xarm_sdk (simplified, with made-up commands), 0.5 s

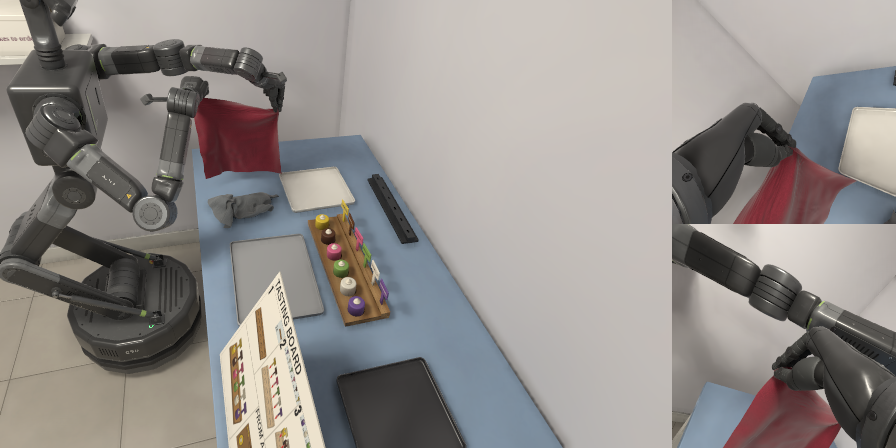R 374 -37 1139, 10 60 -80, 15 78 61, 0, tips 17 43 124, 24 49 125, 6 47 125, -10 43 56, -22 42 51. L 636 -23 1094, 7 8 -99, -66 -74 -10, 0, tips 14 -42 125, 25 -47 125, 6 -51 126, -11 -43 56, -22 -42 51. Base. Camera 427 -1374 1770, 24 72 -66, 96 -26 7
right.set_servo_cartesian([373.5, -37.3, 1139.2, 142.7, -0.5, 169.6])
right.set_gripper_position(0)
right.move_thumb(16.9, 42.9, 124.4)
right.move_index(24.4, 49.1, 125.4)
right.move_middle(6.0, 47.0, 125.3)
right.move_ring(-9.9, 42.6, 56.0)
right.move_little(-21.7, 41.6, 50.9)
left.set_servo_cartesian([636.1, -22.9, 1094.2, -174.1, 0.1, -41.8])
left.set_gripper_position(0)
left.move_thumb(13.6, -41.5, 124.6)
left.move_index(24.5, -46.9, 124.6)
left.move_middle(5.9, -51.3, 126.3)
left.move_ring(-10.5, -42.8, 55.7)
left.move_little(-21.9, -41.6, 51.0)
base.move(0.0, 0.0, 0.0)

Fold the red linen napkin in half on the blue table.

right.set_servo_cartesian([373.3, -37.4, 1139.4, 142.6, -0.5, 169.6])
right.set_gripper_position(1)
right.move_thumb(19.5, 76.5, 105.3)
right.move_index(17.3, 30.8, 116.2)
right.move_middle(4.2, 31.6, 115.1)
right.move_ring(-10.3, 42.3, 56.2)
right.move_little(-21.2, 41.3, 51.1)
left.set_servo_cartesian([636.3, -22.7, 1094.1, -174.1, 0.1, -41.8])
left.move_thumb(20.0, -78.1, 104.8)
left.move_index(18.1, -32.7, 117.6)
left.move_middle(4.3, -32.1, 114.7)
left.move_ring(-10.8, -43.1, 55.3)
left.move_little(-21.2, -40.7, 51.8)
